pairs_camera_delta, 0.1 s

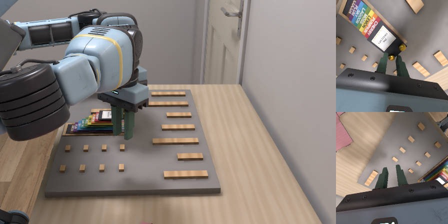R -104 45 999, -4 90 43, -81 -28 51, 23. L -117 0 1198, -3 90 43, 83 -22 51, 23. Base. Camera 1410, 3 -90 -44

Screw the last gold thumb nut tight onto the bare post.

R: position x=+0 y=+0 z=+0 grip=-1 | L: position x=+1 y=-37 z=-9 rotation rx=+0.0 ry=-2.9 rz=-1.5 grip=+37
